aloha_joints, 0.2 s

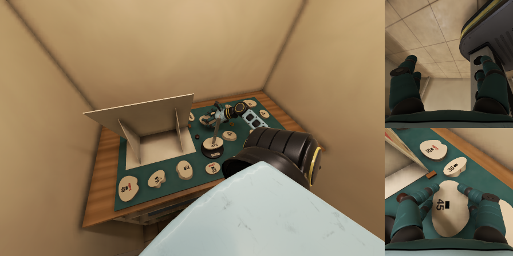R joints -30 38 36 94 90 -55 29, 417 -500 913, 73 29 -61, 36 -93 0, 31, tips 19 -24 130, 19 23 130, -19 40 131, -19 -40 131. L joints -7 20 -84 23 -83 21 -60, -79 288 504, -42 -12 -90, 62 -76 -19, 112, tips 19 66 131, 19 -66 131, -19 -66 131, -19 66 131. Torso joints 782. Base. Head -46 50. Camera 104 -56 1478, 44 -46 -77, -72 -70 0
[-0.121, 0.350, -1.467, 0.403, -1.453, 0.361, -1.054, 1.00, 0.019, 0.066, 0.131, 0.019, -0.066, 0.131, -0.019, -0.066, 0.131, -0.019, 0.066, 0.131, -0.525, 0.667, 0.623, 1.645, 1.577, -0.954, 0.508, 0.28, 0.019, -0.024, 0.130, 0.019, 0.023, 0.130, -0.019, 0.040, 0.131, -0.019, -0.040, 0.131, 0.782, 0.000, 0.000, 0.000, -0.797, 0.880]

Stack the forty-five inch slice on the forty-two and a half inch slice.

[-0.122, 0.339, -1.454, 0.383, -1.442, 0.364, -1.079, 1.00, 0.019, 0.066, 0.131, 0.019, -0.066, 0.131, -0.019, -0.066, 0.131, -0.019, 0.066, 0.131, -0.581, 0.720, 0.705, 1.734, 1.605, -1.008, 0.592, 0.28, 0.019, -0.024, 0.130, 0.019, 0.023, 0.129, -0.019, 0.030, 0.130, -0.019, -0.029, 0.130, 0.783, 0.000, 0.000, 0.000, -0.797, 0.880]
